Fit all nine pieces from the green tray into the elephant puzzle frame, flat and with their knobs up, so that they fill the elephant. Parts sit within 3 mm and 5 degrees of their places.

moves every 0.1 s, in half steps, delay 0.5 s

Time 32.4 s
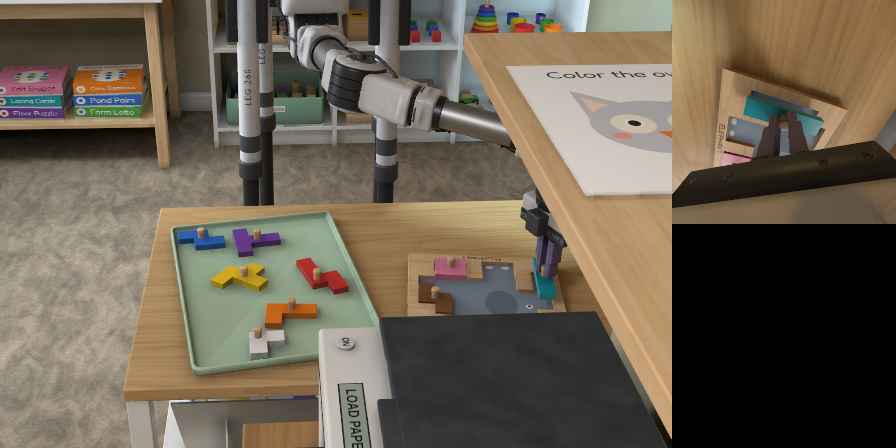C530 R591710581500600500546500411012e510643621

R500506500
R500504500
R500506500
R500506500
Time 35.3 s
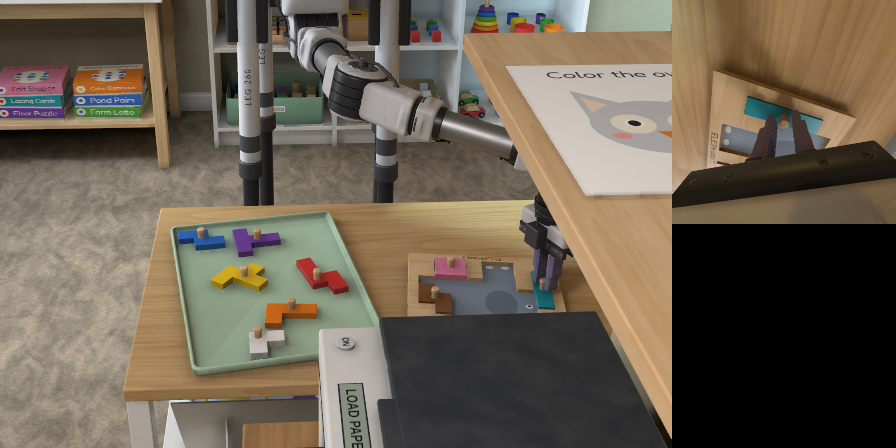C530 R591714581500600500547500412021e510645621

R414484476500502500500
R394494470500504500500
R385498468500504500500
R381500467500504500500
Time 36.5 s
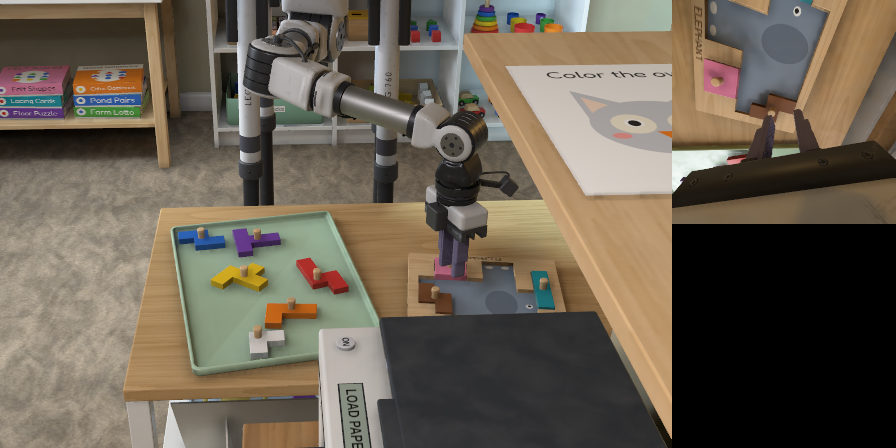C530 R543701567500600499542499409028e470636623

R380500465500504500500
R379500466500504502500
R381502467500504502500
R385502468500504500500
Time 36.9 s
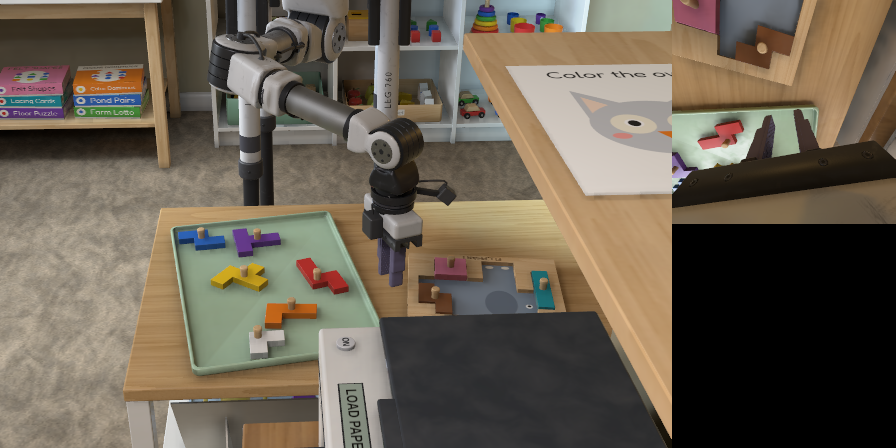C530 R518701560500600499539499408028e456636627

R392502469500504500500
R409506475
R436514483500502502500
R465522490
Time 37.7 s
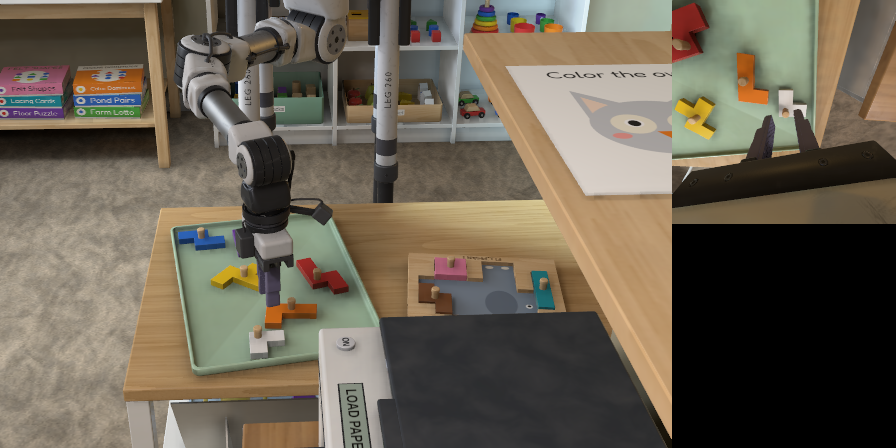C530 R474702547500600500535500406028e443639633

R500502500
hold
hold
hold
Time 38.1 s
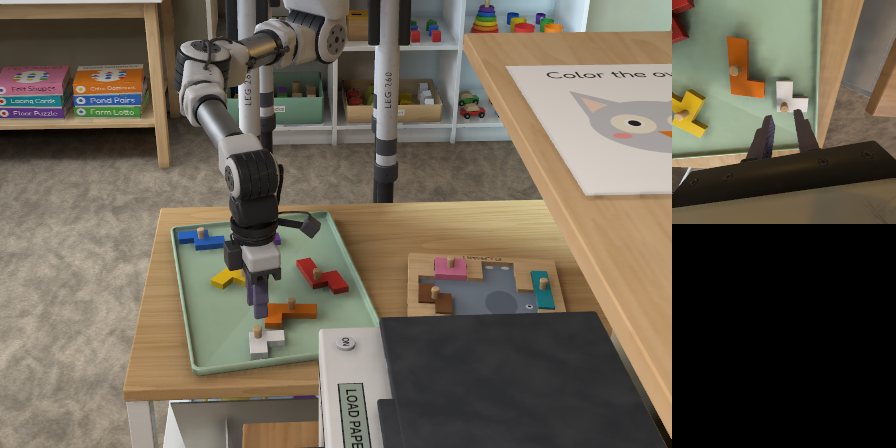C530 R472706547500600500535500406028e443641633

R500504500
R500510500
R500524500
R500536500
R502542500
R502540500500500498500
R500530500
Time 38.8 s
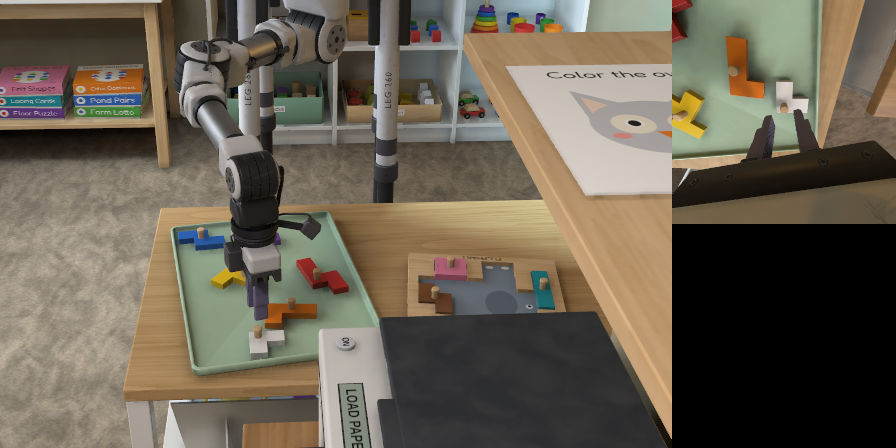C530 R472707547500600500535500406028e443642633

R498518500
R500506500
hold
R500500500500500500472
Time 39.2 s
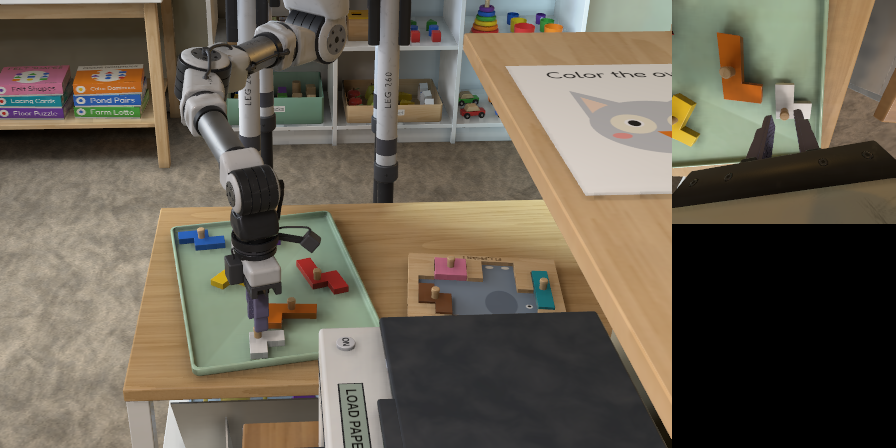C530 R472714546500600500535500406028e443646632

hold
hold
hold
hold
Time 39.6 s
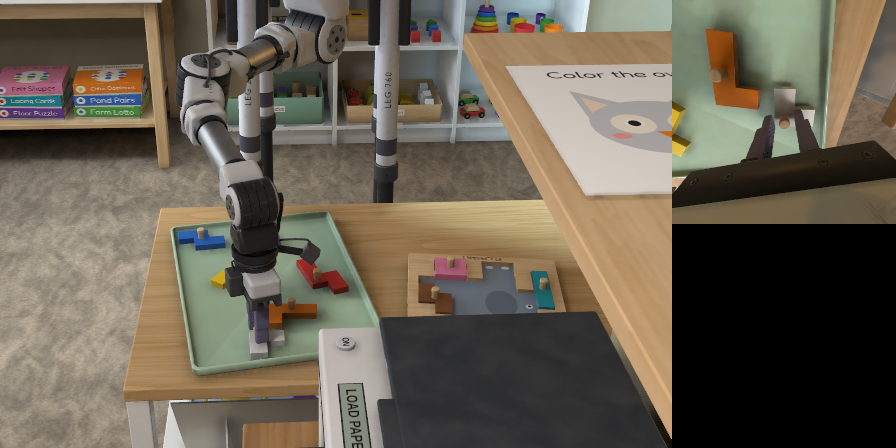C530 R472717547500600500535500406028e443647633

hold
hold
hold
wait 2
R500494500
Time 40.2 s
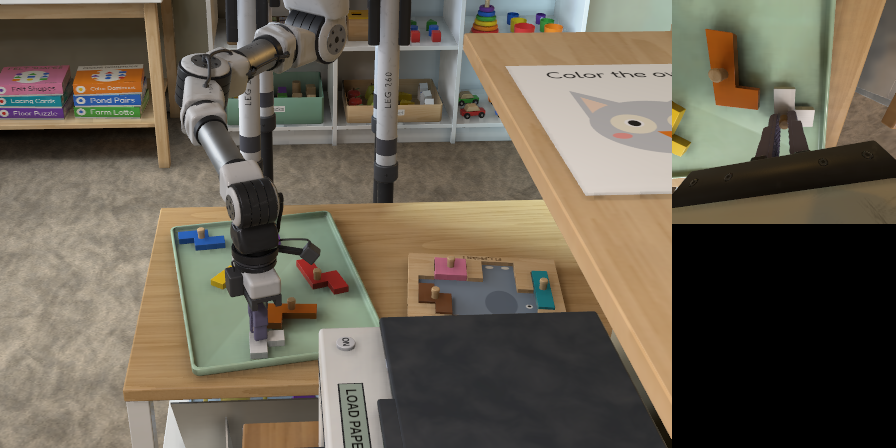C530 R472717547500600500535500406012e443647632

R500484500
R500462500
R502444500
R507434504500504500500
R517436510500510500500
R542456521500520500500
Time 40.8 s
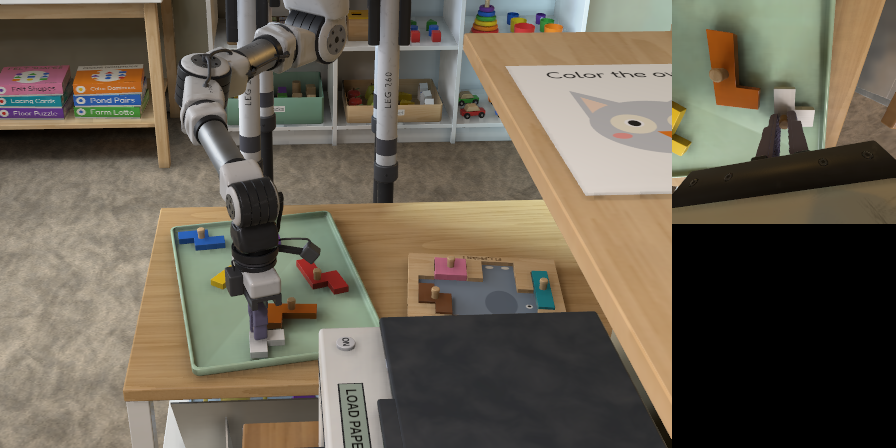C530 R472716547500600500535500406011e443646633

R570478533500532500500
R593492545502544500500e506474501
R608496554502550500500e514472497
R615500557500554500500
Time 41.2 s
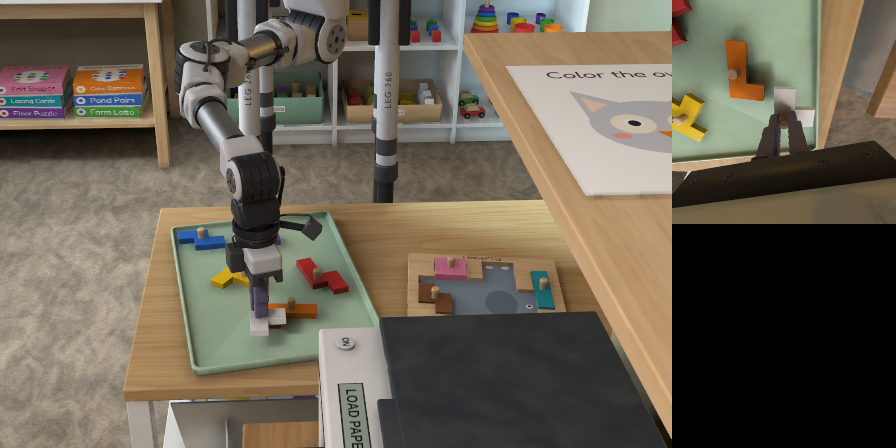C530 R474704547500600500532499405011e442640633

R615502557500554498500
R615500557501554498500
R615498559501556498500
R615500559500556500500
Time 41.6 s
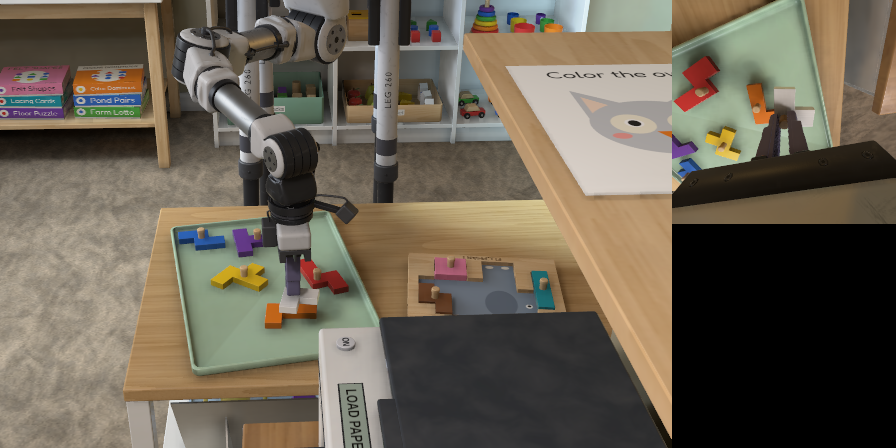C530 R492700556500600500503500400011e444634634

R615500557500556500500
R615500557501556498500
R615500557501556498500
R615500557500554500500
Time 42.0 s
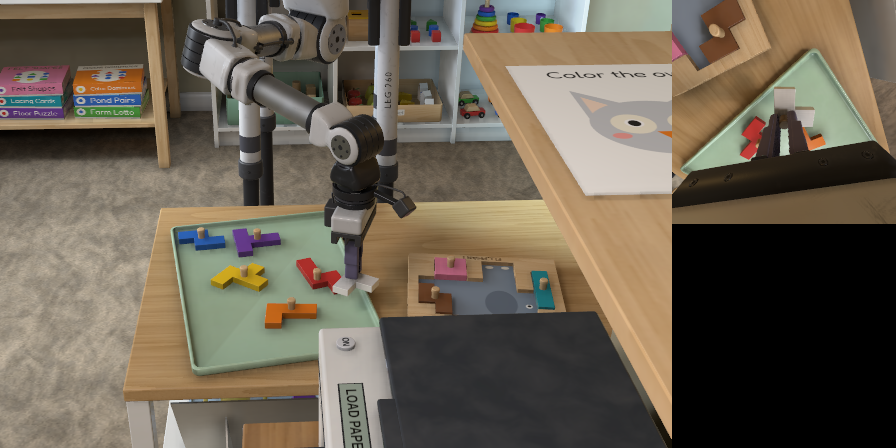C530 R516701568500600500465500406011e450630631

R615500557500554500500
R615500557500556500500
R612498555500554500500
R603500551500550500500
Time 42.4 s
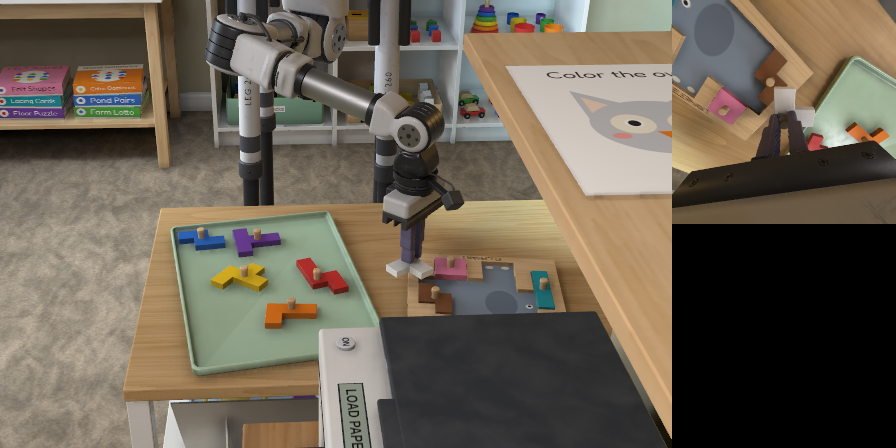C530 R539701580500600500431500428011e462627627

R589502544500544498500
R565508532500532498500
R540514519502520500500
R516524508
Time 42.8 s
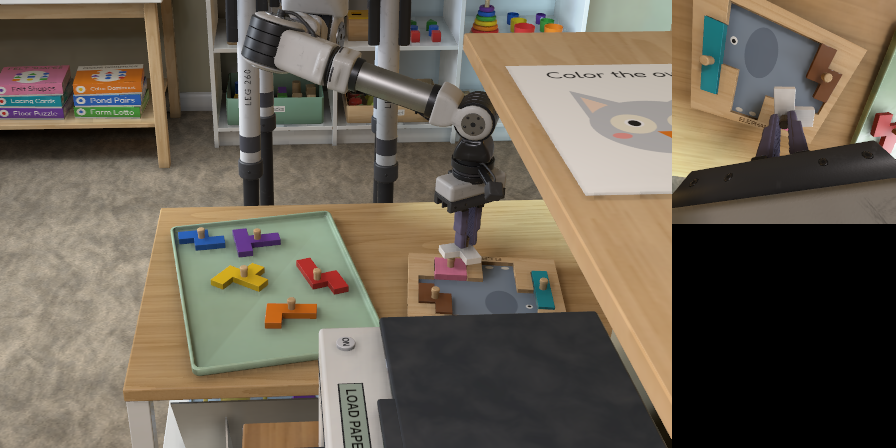C530 R563701592499600500409499460011e479625623

R505528503
R500522500
R500512500
hold
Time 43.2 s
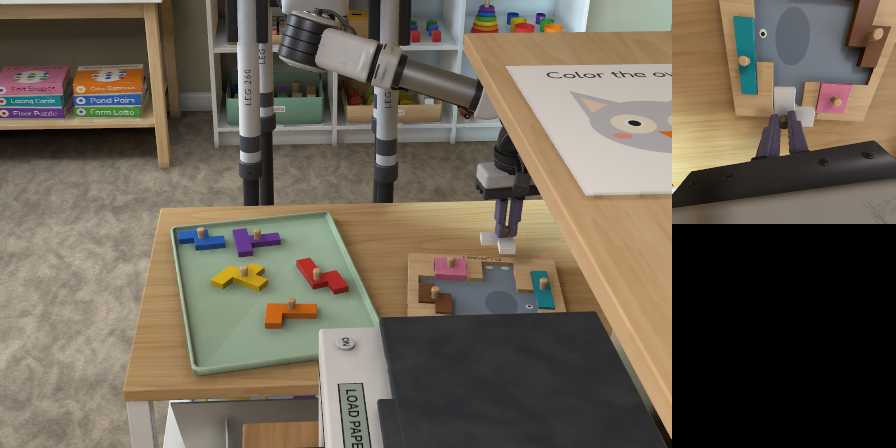C530 R578702599500600500402500483011e491625623

hold
hold
hold
hold
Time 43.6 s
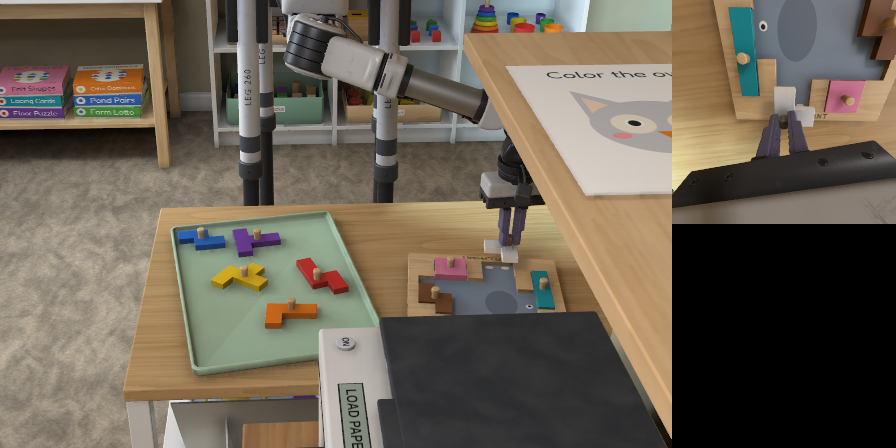C530 R578707600500600501401500484011e492627622

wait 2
R500502500
R500508500
R500512498
R499512496
R499510496
R499510496
R499510496
R500510498
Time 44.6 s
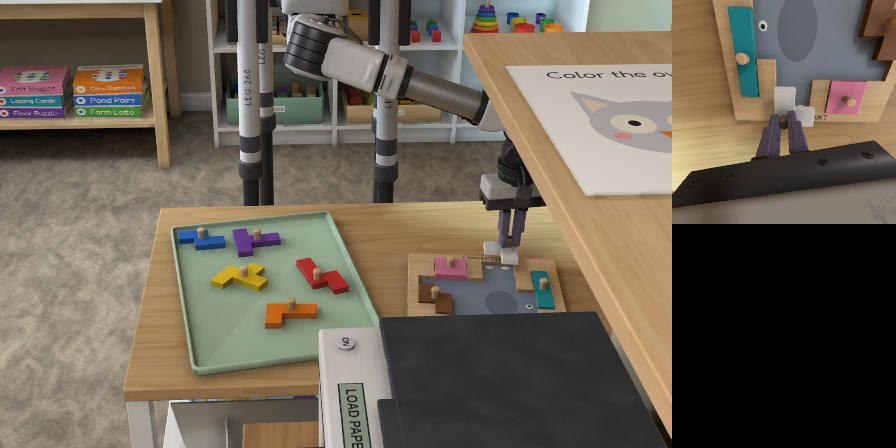C530 R578708600500600500401500483011e492628622

R500510500
R500510500
R500508500
R500508500
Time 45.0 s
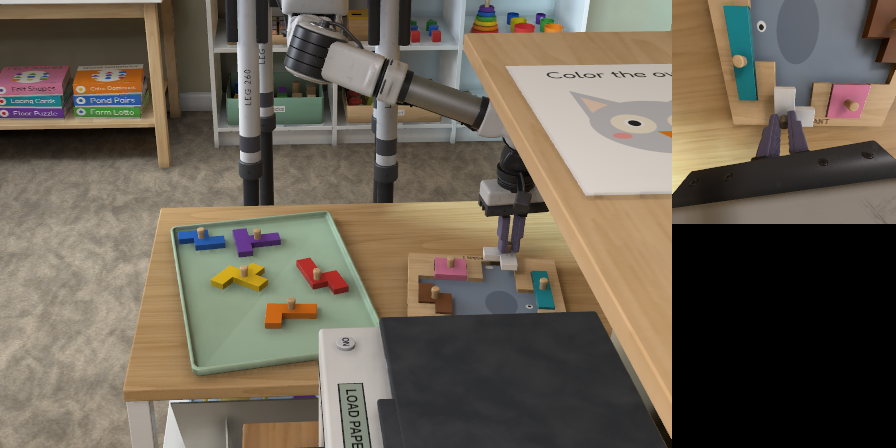C530 R578710599500600500401500484011e492629622

R500506500
R500506500
R500506500
R500508500
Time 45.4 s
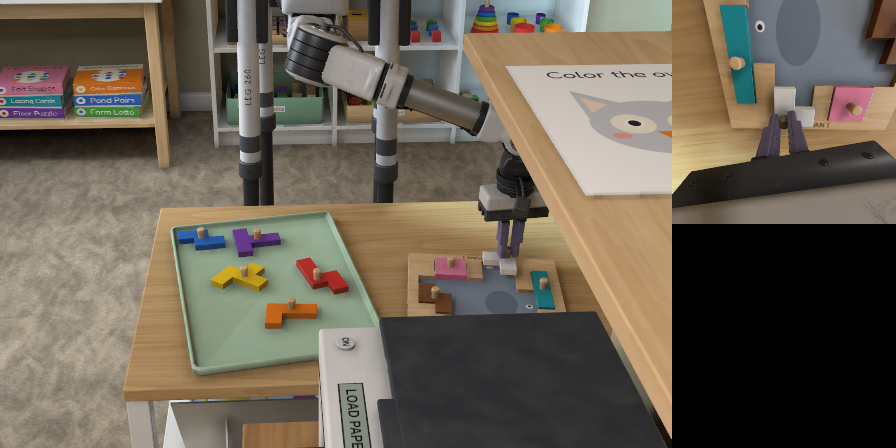C530 R578712598500600500401500483011e493630621

R500508500
R500508500
R502506501
R502504501
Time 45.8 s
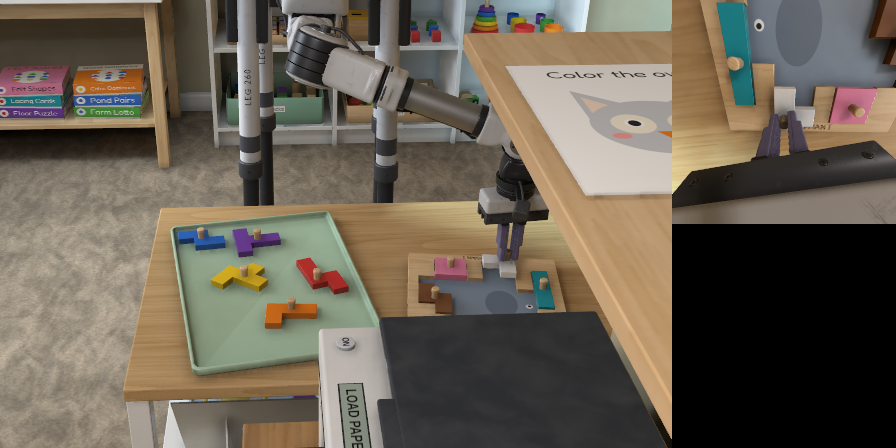C530 R578714599500600500401500483011e493631621

R500504502
hold
hold
hold
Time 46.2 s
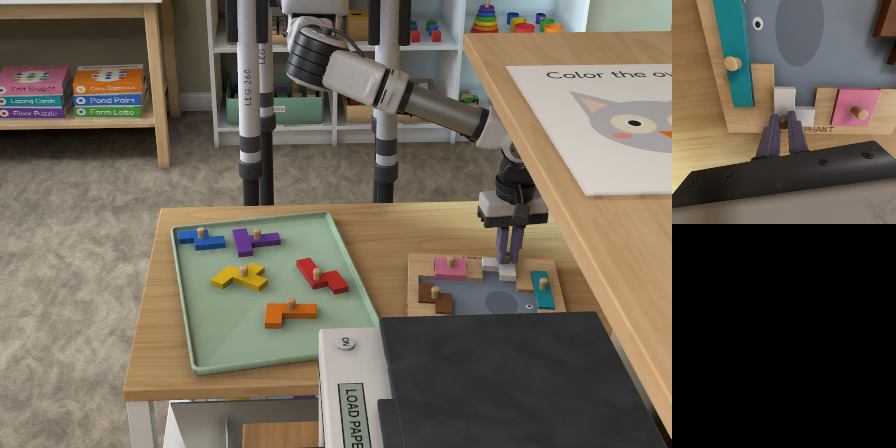C530 R578715599500600500401500483011e493632621

R500500500500500500510
R500500500500500500509
hold
hold
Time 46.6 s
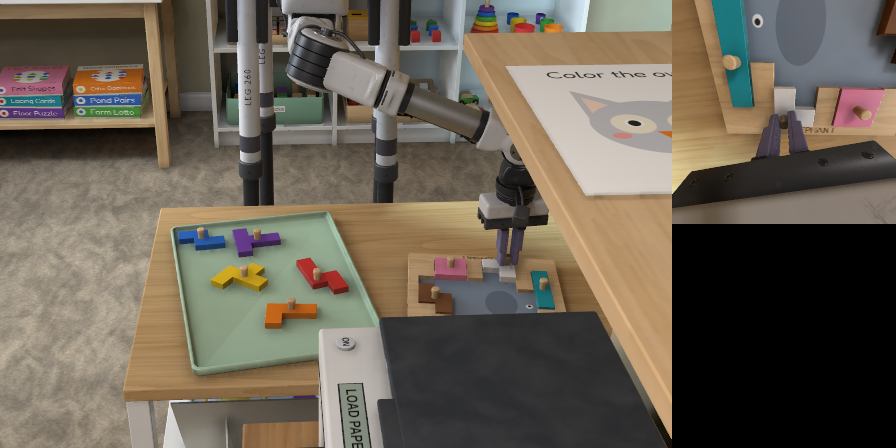C530 R578716599500600500401500483011e493632621

hold
hold
hold
hold
R500494500
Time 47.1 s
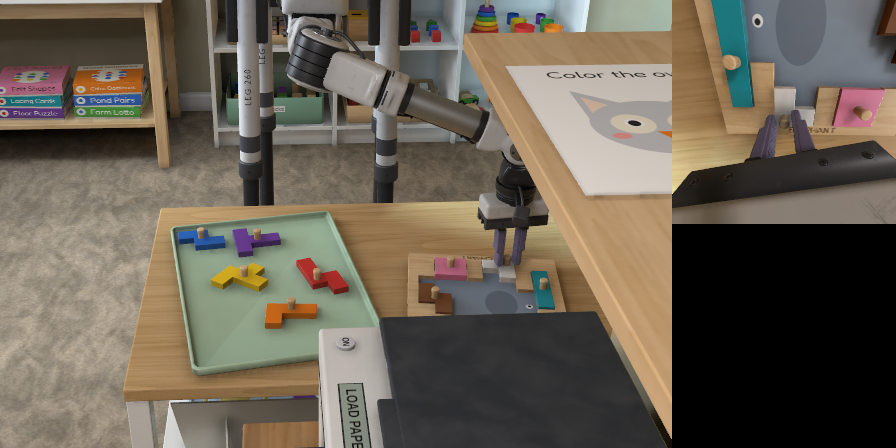C530 R578716599500600500401500483021e493632621

R500484500500500500507
R500462500
R498446499
R487440497
R468444495
R438464492
R413482490
